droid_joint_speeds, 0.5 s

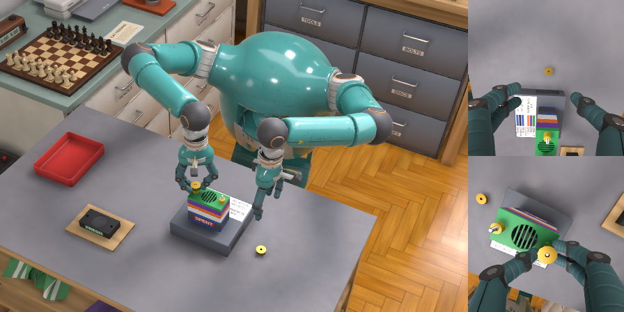R joints 144 50 -96 80 120 -90 127, 546 -70 165, 0 0 -100, 35 -94 0, 17, tips 0 -17 145, 12 16 145, -12 17 146. L joints 135 55 -80 76 109 -102 -135, 566 126 188, 0 1 -100, 99 -14 0, 71, tips 0 45 146, 12 -44 147, -12 -44 146. Torso joints 370. Base. Camera 1637 357 1366, -70 -21 -68, -32 95 3

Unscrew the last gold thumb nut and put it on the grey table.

[-0.19, 0.01, 0.31, 0.01, -0.19, -0.16, -2.02, 0.98, 0.000, 0.000, 0.000, 0.000, 0.000, 0.000, 0.000, 0.000, 0.000, 0.00, 0.00, 0.00, 0.00, 0.00, 0.00, 0.00, 0.43, 0.000, 0.000, 0.000, 0.000, 0.000, 0.000, 0.000, 0.000, 0.000, 0.000, 0.000, 0.000, 0.000]
